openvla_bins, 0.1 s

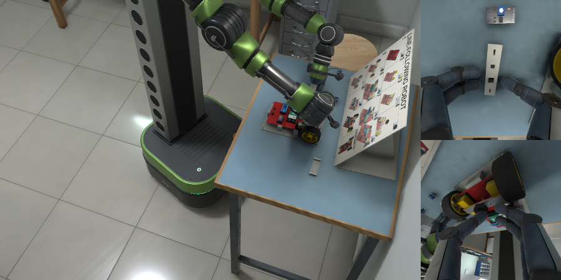R 327 -82 1518, -11 21 97, -76 62 -22, 12, tips 0 -15 145, 12 14 147, -12 15 146. L 383 -170 1681, 5 60 80, -47 72 -52, 30, tips 0 24 130, 12 -24 130, -12 -23 131. Base. Camera 2059, -5 -60 -80

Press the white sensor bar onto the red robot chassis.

128 128 128 128 128 128 24 128 128 128 128 128 128 128 128 128 128 129 129 128 128 128 61 128 128 128 128 128 128 128 128 128 128 128 128
